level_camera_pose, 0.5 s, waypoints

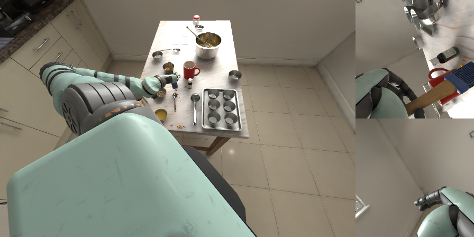R 337 20 268, -13 25 96, 99 8 11, 81, tips 13 -10 103, 18 89 104, 3 90 105. L -52 475 526, 1 38 92, -100 6 -1, 5, tips 15 -26 90, 15 -51 92, 5 -37 54. Head 52 60. Camera 1416, -4 89 46, 100 5 0
R584505317487525596599508511081t500500500i500500500m500500500 L487619381501538592400506499005t500500500i500500500m500500500 E500500

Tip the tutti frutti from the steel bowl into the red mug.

L483620409482538591402497482000t501496498i501503499
